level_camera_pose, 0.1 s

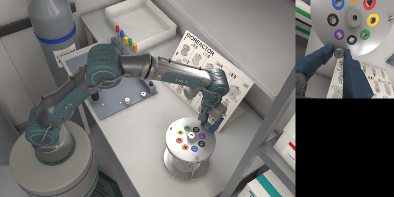R 231 1016 644, 0 100 0, -66 0 75, 31. Base. Camera 1223, 0 80 60, 100 0 0
R558754411500600500434500575031 B500500500

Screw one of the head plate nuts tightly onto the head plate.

R557754409500600500405500532031
